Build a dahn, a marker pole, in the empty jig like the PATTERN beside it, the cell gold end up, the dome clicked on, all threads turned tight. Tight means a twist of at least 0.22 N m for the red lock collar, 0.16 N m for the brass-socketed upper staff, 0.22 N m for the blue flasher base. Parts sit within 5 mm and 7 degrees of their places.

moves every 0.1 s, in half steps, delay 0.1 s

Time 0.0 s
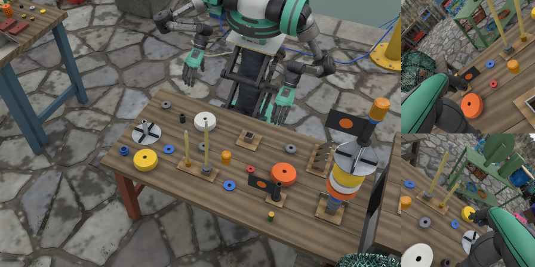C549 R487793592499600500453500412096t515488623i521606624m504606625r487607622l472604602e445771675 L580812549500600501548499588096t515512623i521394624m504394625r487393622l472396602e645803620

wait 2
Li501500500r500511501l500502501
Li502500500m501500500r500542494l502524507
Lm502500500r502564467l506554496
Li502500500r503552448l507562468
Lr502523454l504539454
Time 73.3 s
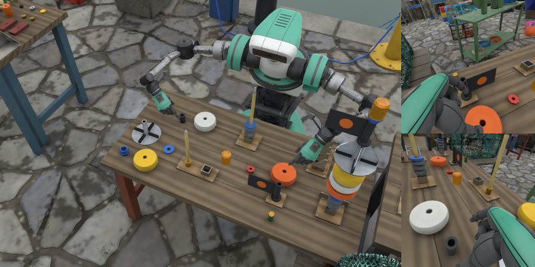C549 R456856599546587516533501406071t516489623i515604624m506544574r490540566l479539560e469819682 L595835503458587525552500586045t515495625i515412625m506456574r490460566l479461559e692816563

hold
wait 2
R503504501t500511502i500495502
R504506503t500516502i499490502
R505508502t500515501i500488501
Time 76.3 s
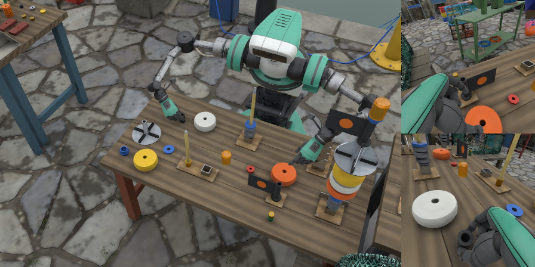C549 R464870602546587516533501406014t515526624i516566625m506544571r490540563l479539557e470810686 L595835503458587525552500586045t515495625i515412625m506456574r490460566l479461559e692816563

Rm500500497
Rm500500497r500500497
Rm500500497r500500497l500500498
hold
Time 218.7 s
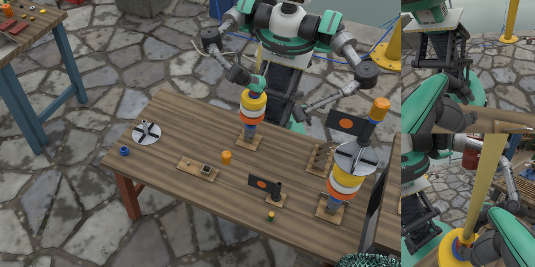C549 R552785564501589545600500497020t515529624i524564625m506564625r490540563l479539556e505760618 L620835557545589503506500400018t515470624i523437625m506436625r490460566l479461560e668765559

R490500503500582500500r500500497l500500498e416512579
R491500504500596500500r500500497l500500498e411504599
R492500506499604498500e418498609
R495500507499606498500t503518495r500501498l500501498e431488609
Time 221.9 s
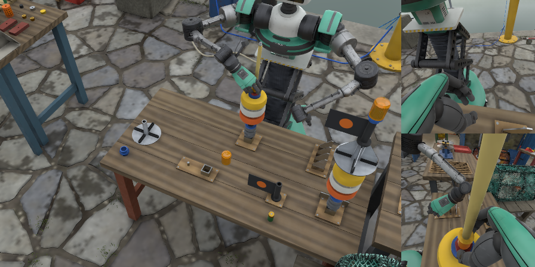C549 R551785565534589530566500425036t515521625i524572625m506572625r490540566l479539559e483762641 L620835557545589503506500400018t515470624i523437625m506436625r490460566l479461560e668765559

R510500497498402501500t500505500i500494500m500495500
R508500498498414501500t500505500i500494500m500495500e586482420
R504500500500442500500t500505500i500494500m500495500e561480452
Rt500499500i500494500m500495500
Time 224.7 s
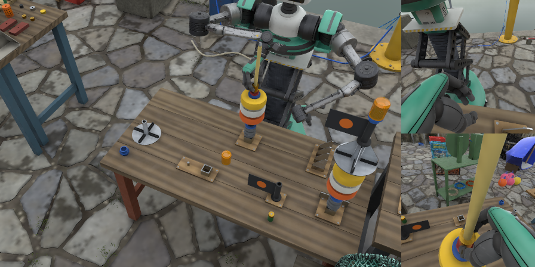C549 R552786565513588455404500472019t514529624i524562625m507565625r490543556l478542551e494745629 L620835557545589503506500400018t515470624i523437625m506436625r490460566l479461560e668765559

R501498502501524502500t500499500i500501500m500501500e529468481
R496498502503480501500t500499500e488478521
R495500498502440499500t501499500i500502500m500502500
R492500497502414499500t500498500i500502500m500502500
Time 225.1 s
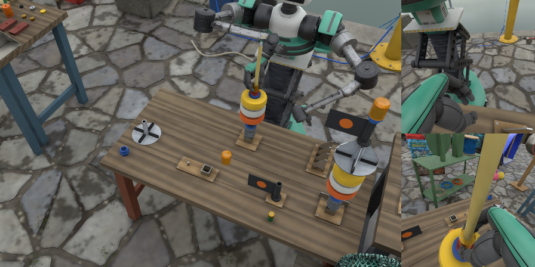C549 R552786565514589456405500470023t514527624i524563626m507566626r490543556l478542551e496740629 L620835557545589503506500400018t515470624i523437625m506436625r490460566l479461560e668766559

R492498497500402500500t500496500i500505500m500505500
R492498497500398500500t499493500i500508500m500506500r500499502l500499501e436540605
R494500496500398500500t500493500r500498506l501498505
R496500495498404501500t500498500m500502500r500498505l500498504
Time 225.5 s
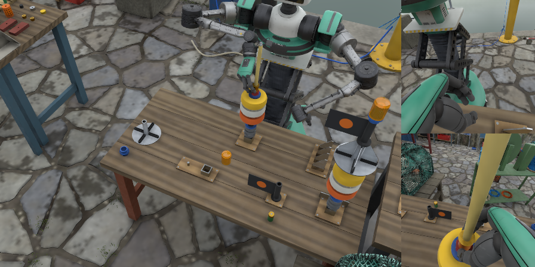C549 R552786565541589481456501410036t514521625i524571626m507572626r490542558l478541552e479748653 L620835557545589503506500400018t515470624i523437625m506436625r490460566l479461560e668765559

R496500493497410499500r500497505l501498506
R497498490499414498500r500498503
R500498491499416498500r500499503l501500504
R503498492499416498500l500500502e515550453
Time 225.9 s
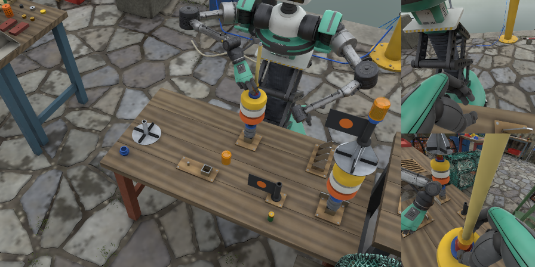C549 R551786565544590506512500401036t515521625i524572626m507573626r490539563l479539558e477753655 L620835557545589503506500400018t515470624i523437625m506436625r490460566l479461560e668765559

R504498494499410498500r500500502
R504500494499402498500t500502500i500498500m500498500r500501502
R506500495500396500500t500506500i500494500m500494500
R509500496500394500500
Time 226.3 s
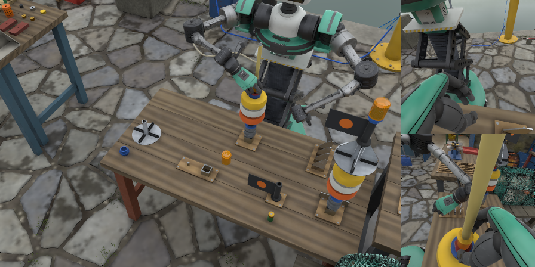C549 R551786564531589533573500431034t515522625i524571626m507572626r490540566l478539559e483762641 L620835557545589503506500400018t515470624i523437625m506436625r490460566l479461560e668765559

R510500497498402501500t500505500i500494500m500494500
R509500500498414501500t500505500i500494500m500494500e586482420
R504500500498444501500t500499500i500494500m500494500
R500500500499476503500t500502499i500498499m500499499
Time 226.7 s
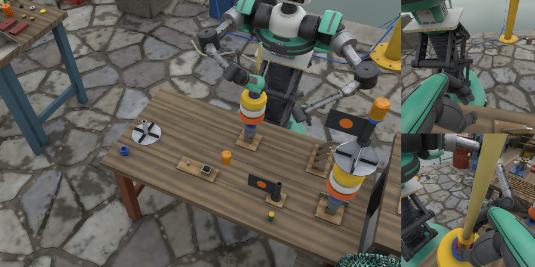C549 R552786564503589545600499495023t515526625i524564626m507564626r490540566l478539559e504761618 L620835557545589503506500400018t515470624i523437625m506436625r490460566l479461560e668765559

Rt500509497i499497498m500497498r500500499l501500499
Rt501517496i499495498m499496498r500500497l501500497
R498498501500502500500t501519495i498492498m499493497
R498498501500524500500i498491497r500500497
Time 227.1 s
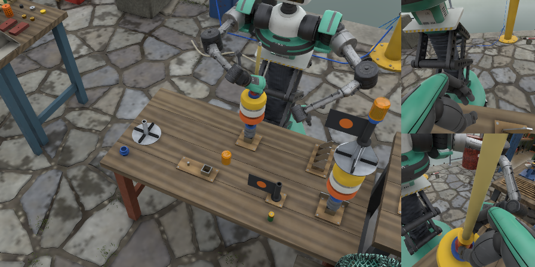C549 R552786564501589545600500497021t515529624i524564625m506564625r490540564l479539558e505761617 L620835557545589503506500400018t515470624i523437625m506436625r490460566l479461560e668765559

R496500500500556500500i498489497m500491497r500500497l501501497
R490500503500582500500e417510576
R489500505500596500500i499490497r500500497e412506597
R491500504500604500500r500500497l500500498e419498607
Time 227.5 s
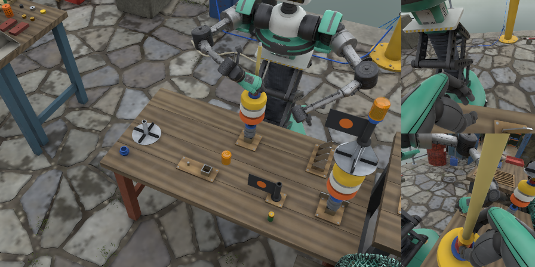C549 R551786564524589538584500446020t514529624i524564625m506563625r490540561l479540554e489763632 L620835557545589503506500400018t515470624i523437625m506436625r490460566l479461560e668765559

R494498505499606498500e431486609
R495498507499600498500e449476596
R495500509499592498500r500501498l500501499e468468576
R497500508499588498500
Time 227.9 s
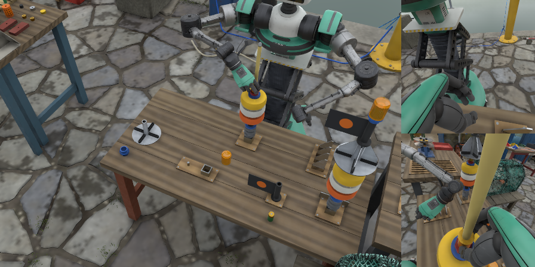C549 R551786564542589515533500406020t514529624i524563625m506563626r490540558l479540553e479760649 L620835557545589503506500400018t515470624i523437625m506436625r490460566l479461560e668765559

R499500507502588499500
R501500506502588499500t503516495r499501499l500501499e500490500
R503500505500592500500
R503500505500598500500
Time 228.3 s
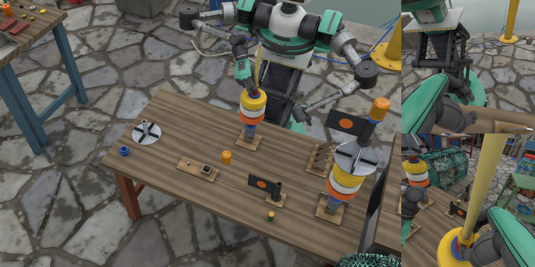C549 R551786565543589486469500405020t514529624i524563625m506563626r490541557l478541552e477755656 L620835557545589503506500400018t515470624i523437625m506436625r490460566l479461560e668765559

R503500505500602500500t503517495r500502499
R506500504500604500500e564462391
R508500503500598500500
R506498504503586501500t503515496i498492498m500493497e580460409
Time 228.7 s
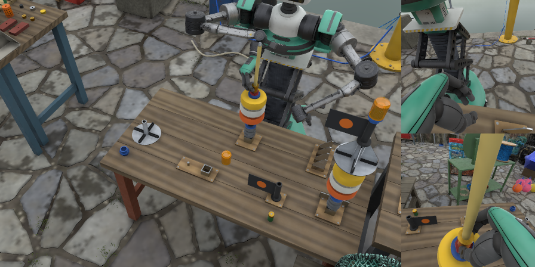C549 R551786565523589460413500451020t514529624i524563625m506563625r490543556l478542551e485750639 L620835557545589503506500400018t515470624i523437625m506436625r490460566l479461560e668765559

R504498503503558501500t501506499i499497499m500497499e559456447
Rt500499500i500501500m500501500r500499500e529464481
R497500499500482500500t500499500e485470525
R495500498500444500500t501499500i500502500m500502500
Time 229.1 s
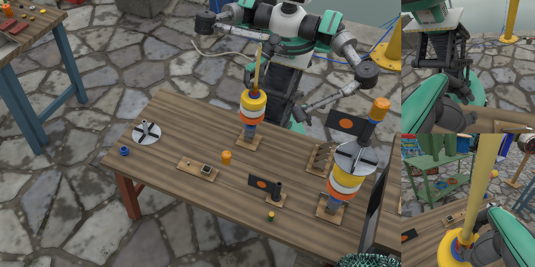C549 R551786565511589455403500476023t514526624i524564625m506564625r490542556l478542551e495740629 L620835557545589503506500400018t515470624i523437625m506436625r490460566l479461560e668765559

R493498499502418499500t500499500i500502500m500503500
R493500499503406501500t500497500i500505500m500505500
R494500496500402500500t500494500i500507500m500507500r500498503l501498503
R495498494498400501500t500493500r500499506l500498505
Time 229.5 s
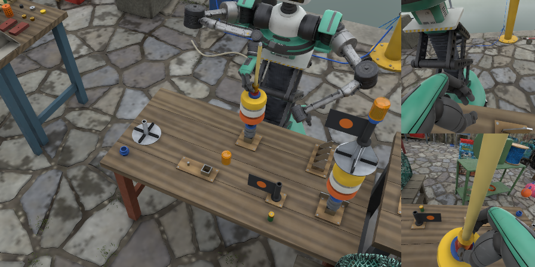C549 R551786565535589472437501422031t514523624i524569625m506569626r490541557l478541552e481747648 L620835557545589503506500400018t515470624i523437625m506436625r490460566l479461560e668765559

R496498493498406501500t501497500r500499505l500499504
R498498492499412498500t501500500l500500502
R498498492499416498500t500502500r500500502l500500502
R498498492499418498500r500500502
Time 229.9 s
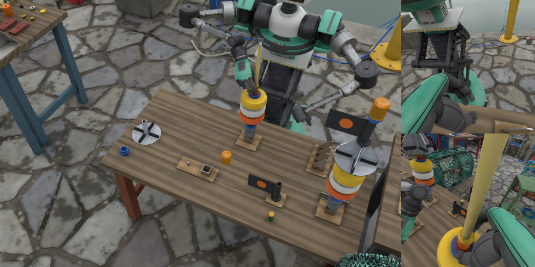C549 R551786565545590500499500400037t515520624i524572625m507572626r490540562l478540556e477753656 L620835557545589503506500400018t515470624i523437625m506436625r490460566l479461560e668765559

R501500493499416498500t500504500i500497500m500496500r500500504l501499504
R504500494499410498500t500506500i500495500m500494500
R505500493499406498500i500495500
R506498495499412498500t500505500i500495500m500494500
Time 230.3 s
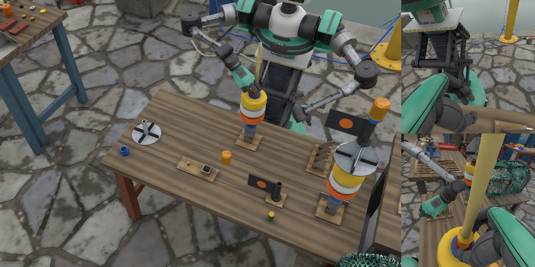C549 R551786565536589528560500420027t515526625i524568625m507567626r490540566l479539560e482760643 L620835557545589503506500400018t515470624i523437625m506436625r490460566l479461560e668765559

R505498497497426499500t500505500i500495500m500494500
R504498500498456501500i500495500m500494500
R501500502500484500500t500501499i500499499m500499499
R499500503t500508498i499497499m500497498r500500499l500500499
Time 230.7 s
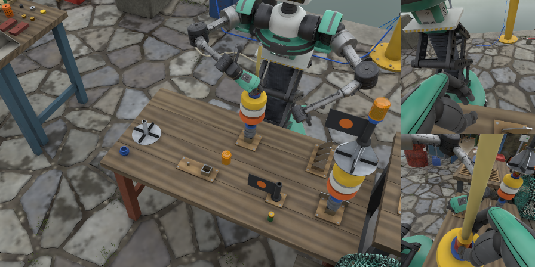C549 R552786564525589538584500446022t515527625i524565626m506563626r490540566l479539560e489762633 L620835557545589503506500400018t515470624i523437625m506436625r490460566l479461560e668765559

Rt501514496i499494498m500495497r500500497l500500497
R500500500498506501500t501521493i498490497m499491496l501500497
R498500501501528502500t502526490i498487495m499487494r500500497e477490531
R495500504501554502500t503526490i498486496m499486494r500500497l501501497
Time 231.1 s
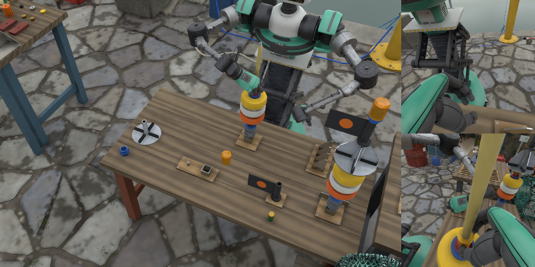C549 R551786564526589537582499443020t514530624i523564625m506564625r490540563l479539557e489762633 L620835557545589503506500400018t515470624i523437625m506436625r490460566l479461560e668765559

R493500508500574500500t504523492i499488496m499487494
R495500509500584500500t504520493i499490497m499488495r500500497
R497500508500580500500t504522492i498488496m499487494r500500497l500500498
R499500507500570500500t505525491i498487496m500485494l500500498e480470554
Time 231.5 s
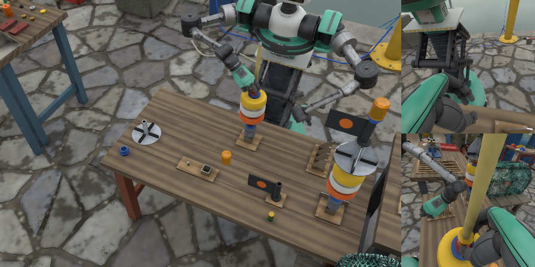C549 R551786565541589518540500408019t514530624i524564625m506564625r490540560l479540554e480759648 L620835557545589503506500400018t515470624i523437625m506436625r490460566l479461560e668765559

R500498504500560500500t505526490r500501497l500500498
R500498504500552500500i498486495l500501498
R500500504499552498500m499484493
R500500504502558499500
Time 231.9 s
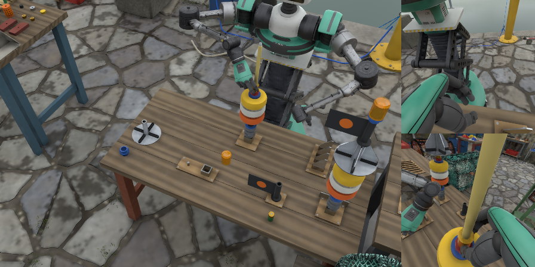C549 R551786565545589498498499400018t511531623i525564625m507564626r491541557l479540552e477754656 L620835557545589503506500400018t515470624i523437625m506436625r490460566l479461560e668765559

R500500504502560499500t509524491r499501499l500501499e506476490
R502500504500560500500
R502500504499556498500t512524491m499483492r499502499
R502500504499548498500
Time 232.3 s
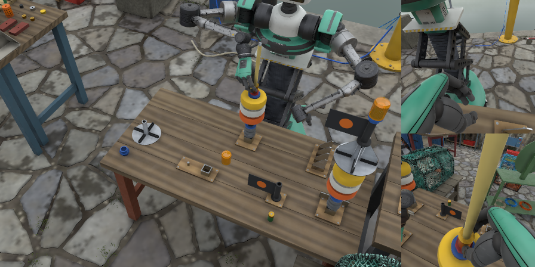C549 R551786566540589478453499412017t509532623i525564625m507565626r490542556l478541551e478749653 L620835557545589503506500400018t515470624i523437625m506436625r490460566l479461560e668765559

R501500502500528500500t515524491i496486495m498482491
R500500500500512500500
Rt519523492m498480490
hold
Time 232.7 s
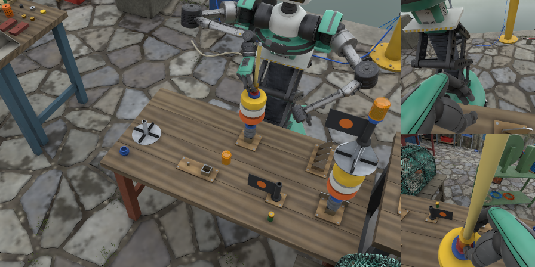C549 R552786566537589473443499418017t506533622i524563625m506566627r490543556l478541551e480748650 L620835557545589503506500400018t515470624i523437625m506436625r490460566l479461560e668765559

Rt515518494i498489496m500485493
R497500499t505506499i499496499m499495498
Rt500499500i500501500m499500500
R498498501t500499500i499502500m499501500
R500500500500502500500t500498500i499502500m500502500
Rt500498500i500502500m500503500
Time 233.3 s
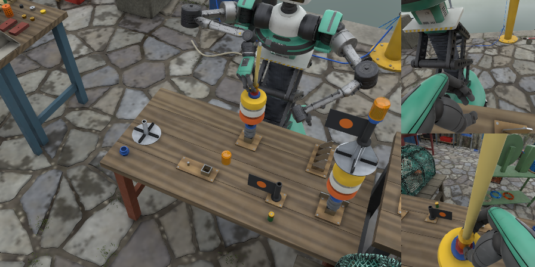C549 R551786566537589473442500419021t506531622i525566626m506567627r490543556l478541551e480748650 L620835557545589503506500400018t515470624i523437625m506436625r490460566l479461560e668765559

Rt502494501i500505500m500506500r500499501l500499501
Rt506490501i500507499m500506499r500499502l501497503
Rt507491502i499506500r500498506l500499504
R501498502t506495501i499503500m500501499r500499504l500499503
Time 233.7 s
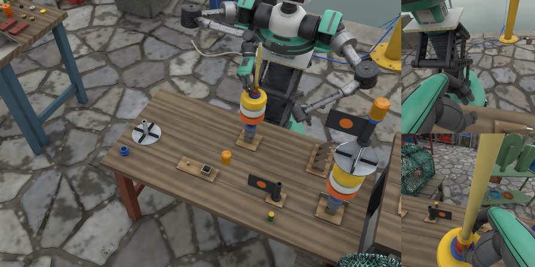C549 R551786566537589473442500419034t509523623i524572625m506573626r490542557l478539552e480748650 L620835557545589503506500400018t515470624i523437625m506436625r490460566l479461560e668765559

Rt504499501r500497504l500500506
Rr500499505
hold
R502498499t501500500r500501503
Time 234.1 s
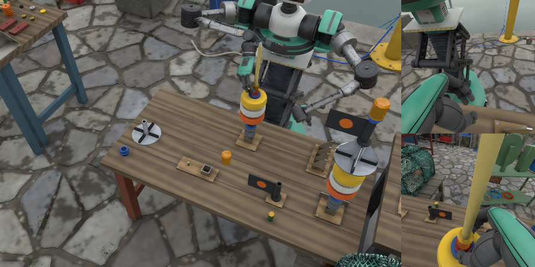C549 R551786566537589473442500419038t514520624i524574625m506574625r490539563l478539558e480748650 L620835557545589503506500400018t515470624i523437625m506436625r490460566l479461560e668765559

Rl501500501
R491492509t500495500i500504500m501504500r500500501
R472482520t500495500
R450480529500504500500t500496500e483494557
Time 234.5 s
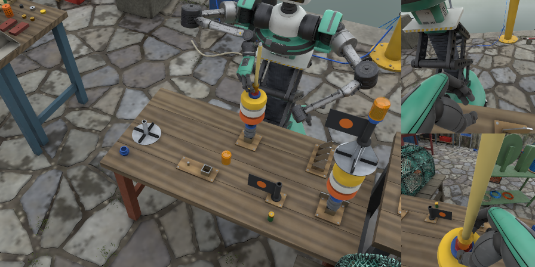C549 R551785566537589473442500419039t515520624i524574625m506574625r490540566l479539560e479748651 L620835557545589503506500400018t515470624i523437625m506436625r490460566l479461560e668765559

R430486530500512500500m500501500
R413502522500522500500
R400526513500534500500
R392544506503540501500
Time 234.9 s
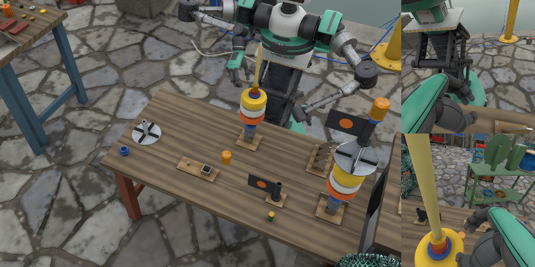C549 R536782572534589470435499424046t515516624i524577625m507577626r490540566l479539560e475749665 L620835557545589503506500400018t515470624i523437625m506436625r490460566l479461560e668765559

R391550504503540501500
R392552506500540500500e497518539
R393554508500538500500
R393554508501534502500
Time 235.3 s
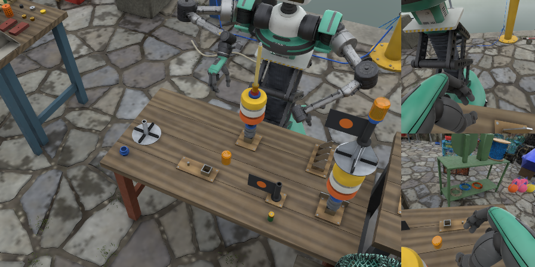C549 R513793573525589462415500447047t515516624i524577625m507577626r490540566l479539560e474754675 L620835557545589503506500400018t515470624i523437625m506436625r490460566l479461560e668765559

R395558509501532502500
R396558511501530502500
R396558511500530500500
R397558513500528500500
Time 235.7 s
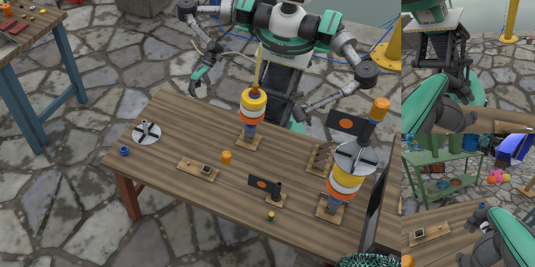C549 R486807575513589457404500471047t515516624i524577625m507577626r490540566l479539560e474760683 L620835557545589503506500400018t515470624i523437625m506436625r490460566l479461560e668765559

R398558514501526502500e501506511
R396558515501524502500
R394556516500524500500
R395558518500524500500
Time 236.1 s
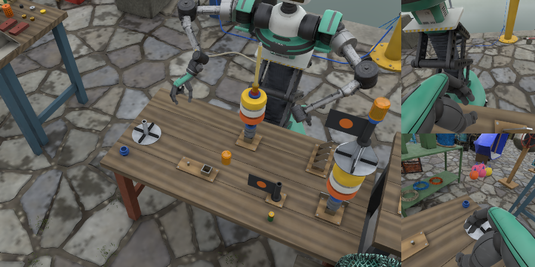C549 R463820578505590456401501490047t515516624i524577625m507577626r490540566l479539560e474762685 L620835557545589503506500400018t515470624i523437625m506436625r490460566l479461560e668765559

R395556518499522503500
R396554520501520502500
R396554520500520500500e498508479
R401552520500518500500
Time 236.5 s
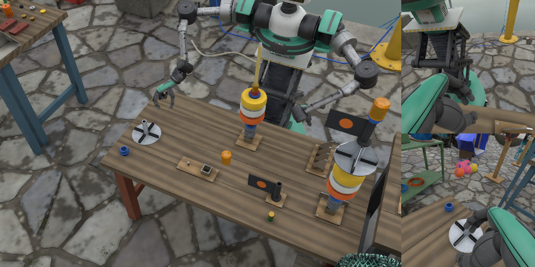C549 R440832582498590456400500506047t515516624i524577625m507577626r490540566l479539560e474764682 L620835557545589503506500400018t515470624i523437625m506436625r490460566l479461560e668765559

R407546519498516501500
R423540515500514500500
R444528512500510500500
R467516505
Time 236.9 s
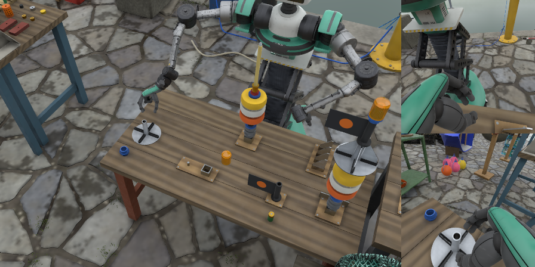C549 R421842586493590457401501517047t515516624i524577625m507577626r490540566l479539560e474767677 L620835557545589503506500400018t515470624i523437625m506436625r490460566l479461560e668765559

hold
R499498498499502503500
R502498499
R502500499500500500500
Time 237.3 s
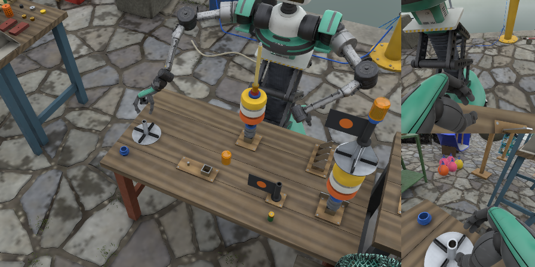C549 R418844587492590456402500519047t515516624i524577625m507577626r490540566l479539560e474768676 L620835557545589503506500400018t515470624i523437625m506436625r490460566l479461560e668765559

R500510496
R498530487502500499500
R497548481t500505500i500495500m500495500
R498554477e508520452
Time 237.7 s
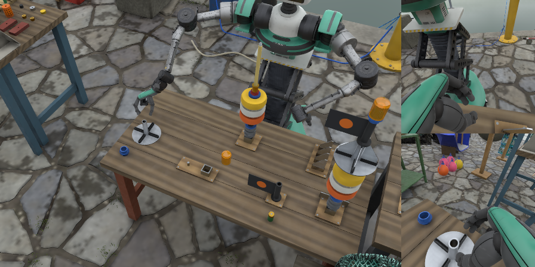C549 R418848585492590457402500519046t515516624i524577625m507577626r490540566l479539560e474770672 L620835557545589503506500400018t515470624i523437625m506436625r490460566l479461560e668765559

R498546477t500505500i500495500m500494500
R497534481t500504500i500495500m500494500
R499524489t500504500i500495500m500494500
R500510496t500504500i500495500m500494500
